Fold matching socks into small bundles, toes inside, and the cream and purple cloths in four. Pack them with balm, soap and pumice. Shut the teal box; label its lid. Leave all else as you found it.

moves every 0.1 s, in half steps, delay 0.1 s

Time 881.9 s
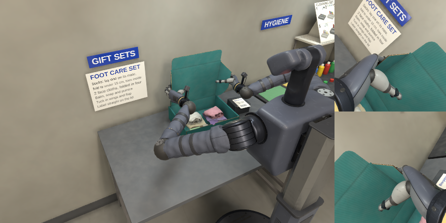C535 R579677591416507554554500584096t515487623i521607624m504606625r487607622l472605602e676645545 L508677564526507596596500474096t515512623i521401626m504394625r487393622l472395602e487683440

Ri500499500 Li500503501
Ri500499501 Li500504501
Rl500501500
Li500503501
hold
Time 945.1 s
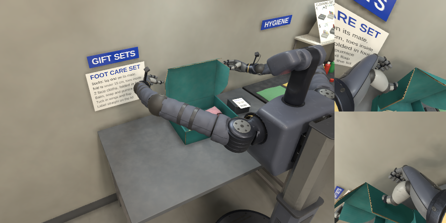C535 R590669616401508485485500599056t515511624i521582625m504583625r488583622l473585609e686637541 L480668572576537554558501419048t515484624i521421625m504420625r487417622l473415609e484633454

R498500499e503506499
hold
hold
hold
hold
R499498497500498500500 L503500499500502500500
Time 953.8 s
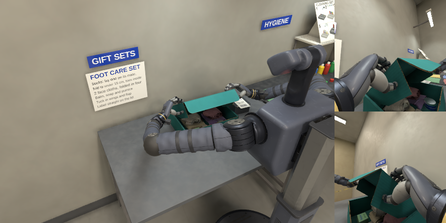C535 R590695568410528466458422546055t515513625i521583625m504582625r488583622l473585609e695660536 L512694537580536549503578438044t515484624i521423626m504425625r487427622l473427609e478666430

R499506497 L501508498
R499502497502500501500t500501500
R500500500
hold
hold
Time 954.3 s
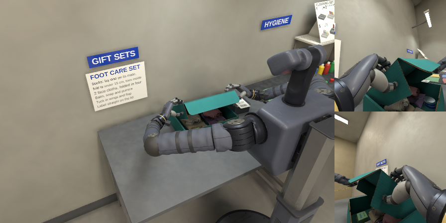C535 R590696568410528466458421544056t515511625i521583625m504582625r488583622l473585609e695661536 L512695537580536548502579439045t515484624i521423626m504425625r487427622l473427609e478667430

R498502499 L502502501502500501500
R499504497503498499500t501502500 L503504499m499500500
R497506496504498497500 L501508498501500503500t500501500i500499500m500498500r500498500l499497501
R497506496505498498500 L502510496503500504500t500502500i500498500m500497500r500495500l499494500
R500508496505496498500 L502512496505502504500t500506500i500494500m500493500r500490500l500490500
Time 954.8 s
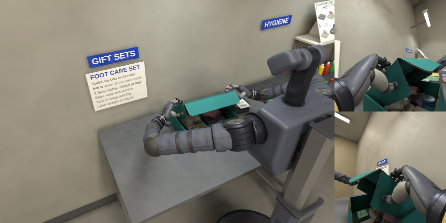C535 R590697567411530466457420542056t515512625i521583625m504582625r488583622l473585609e695661537 L512697536579537549500580440046t515484624i521423626m504424625r487426622l472425609e478667430

R500510496505496498500 L503512495505502504500t500503500i500497500m500496500r500494500
R498510495508496497500 L503512495505502503500t501506500i500495500m500495500r500494500l500492500
R499512493508496497500 L503510495507502504500m500497500
R501510494508498497500t500500499i500499500 L502510496506502505500t501505500r500497500
R500510496508498497500m500501500r500501500l500501500 L500510496505502504500m500498500l500499500
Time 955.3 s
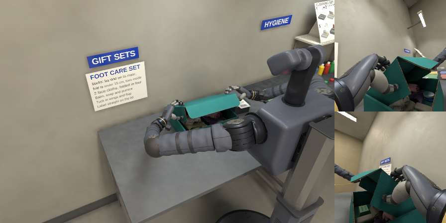C535 R591700566413535465453419535056t516512625i521583625m504582625r488583622l473585609e694661537 L513700535579538549495583444060t514491624i521416626m504416625r487416622l472413609e479669430

R500508496507496495500 L500508496504502506500t501502501m500499500
R500508496508494493500t499500500i501500500 L500508496503502508500m500499500r500499500
R499506497508494493500i501500500 L499508497503504508500t502501500
R500508496508494493500t500500501i500501500 L499508497501504507500i500499500m500499500r500499500l500499500
R502508496511494492500i499500500 L499506497500504509500t501500500
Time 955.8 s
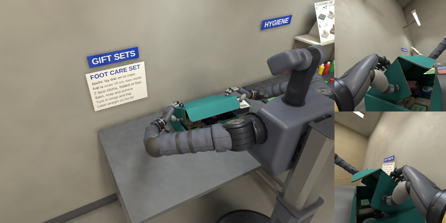C535 R591702565417542464448419527058t515510624i522583625m504583625r488583622l473586609e693660538 L513702534577541548488584447063t515493625i521416626m504415625r487415622l472413609e479669431

R503508499511494492500t500500501m500501500r500501500l500501500 L500506496502504510500t501500500r500499500
R503508499508496493500 L500504496503502508500t501499500
R504508497508496493500 L499506497501502507500i500499500m500499500
R503506499508496493500i500499500 L498504499501504507500t500499500
R503506499505496494500 L498504499502504505500
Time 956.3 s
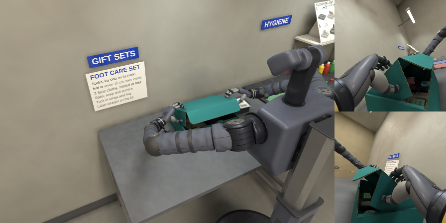C535 R592705564422551464441421517060t515510625i521585625m504584625r488584622l473587609e693657538 L512704533575547546480583448064t516493624i521414626m504414625r487414622l472412609e479668432

R503504499504496495500 L498502499500502504500
R501502498504498497500
R500502500
Ri500497500
hold
hold
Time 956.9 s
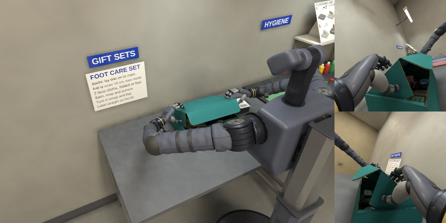C535 R593706564424554464438423513060t515510625i521585625m504585625r488584622l473587609e692656539 L512705533574549545477583449064t516493624i521414626m504414625r487414622l472412609e479668432

Ri500497500 L496496498501500503500i500499500r500499500l500499500
L495494497501498507500t499501500m500499500r500498500l500498500
Ri500496500 L494492495502496510500i500499500
L494488495502494510500t500502500i500498500m500498500r500498500l500499500
Rt500499499 L492484494503494512500m500498500
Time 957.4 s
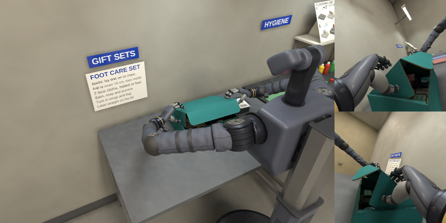C535 R593706564424554464438422513060t515510625i521585625m504585625r488584622l473587609e692656539 L511703532571553547473582449066t515494624i521413626m504413625r487412622l472411609e478666430

L493484492501494516500t500503500i500497500m500497500r500497500l500497499
L495482493502492519500
L495480493503492521500t500503500i500497500m500497500r500497500l500497499
L496476494503490521500
Ri500496500 L499478493502490523500t500503500i500497500m500497500r500497500l500498499
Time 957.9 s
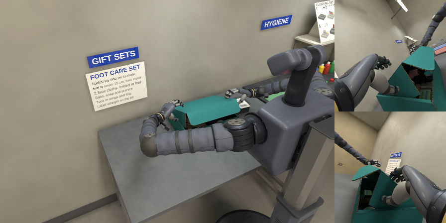C535 R593706564424554464438423513061t515509624i521585625m504584625r488584622l473587609e692656539 L508699530557563553463577449073t515497624i521409626m504409625r487409622l472407608e476660423

L503478495502490523500
Ri499496500 L504478495499488520500t500502500i500498500m500498500l500498499
L509478491492482512500
L517478488487476505500t500501500i500499500m500499500r500499500
L525476485483474503500t500501500m500499500
